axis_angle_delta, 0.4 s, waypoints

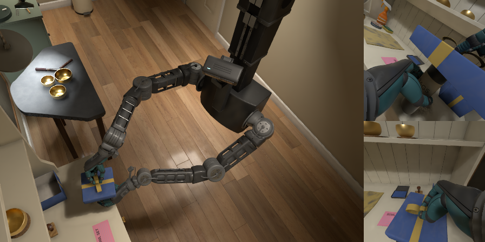R 801 -94 220, 25 44 -86, 87 -49 0, 4, tips 16 32 124, 17 58 126, 6 45 63, -10 43 56. L 806 -91 87, 55 -76 -34, -81 -59 0, 45, tips 15 -16 124, 21 -75 125, 4 -77 125, -13 -77 122. Base. Camera 925 429 1379, -45 -36 -82, -72 69 9

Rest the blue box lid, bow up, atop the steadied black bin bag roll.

right position: 0.2 0.2 -0.6; gripper: 0.0; thumb: 0.2 1.2 -0.4; index: 0.1 -1.2 -0.4; middle: 0.0 0.0 0.0; ring: 0.0 0.0 0.0
left position: 0.0 0.0 0.0; gripper: 3.1; thumb: 0.1 -1.3 -0.2; index: 0.0 0.7 -0.1; middle: 0.0 0.3 0.0; ring: 0.0 0.2 -0.1
base: 0.0 0.0 0.0
